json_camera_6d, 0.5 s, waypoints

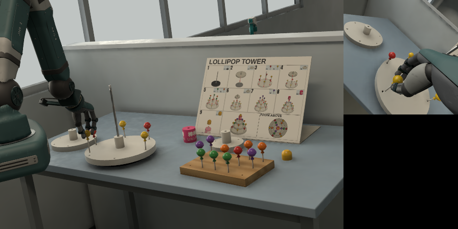R -289 60 1774, 7 92 40, 40 -39 83, 18, tips 15 31 124, 21 64 126, 4 63 125. Base. Camera 598, -13 -96 -26
{"arm": {"position": [-0.289, 0.060, 1.774], "rotation": [-0.913, -0.105, 0.394, 0.403, -0.387, 0.830], "gripper": 0.018, "thumb": [0.015, 0.031, 0.124], "index": [0.021, 0.064, 0.126], "middle": [0.004, 0.063, 0.125]}, "base": [0.000, 0.000, 0.000]}

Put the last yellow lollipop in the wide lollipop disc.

{"arm": {"position": [-0.292, 0.067, 1.775], "rotation": [-0.919, -0.102, 0.381, 0.387, -0.424, 0.819], "gripper": 0.003, "thumb": [0.016, 0.039, 0.122], "index": [0.021, 0.058, 0.124], "middle": [0.004, 0.062, 0.125]}, "base": [0.000, 0.000, 0.000]}
